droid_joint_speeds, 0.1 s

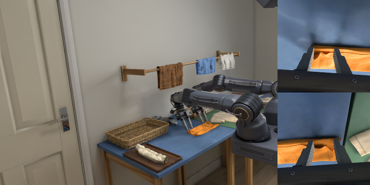R joints -24 90 -72 47 51 94 -14, 561 -150 31, -42 0 -91, 0 -100 0, 40. L joints -1 89 44 36 -54 98 33, 560 29 31, -42 0 -91, 0 -100 0, 40. Torso joints 523. Base. Camera -456 1273 631, 76 -62 -20, -64 -76 -9

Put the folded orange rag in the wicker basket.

[-0.37, -0.14, -0.12, 0.63, 0.15, -0.51, -0.24, 0.63, 0.16, -0.37, -0.02, 0.76, -0.16, -0.53, 0.37, 0.64, -0.003, 0.000, 0.000, 0.00]
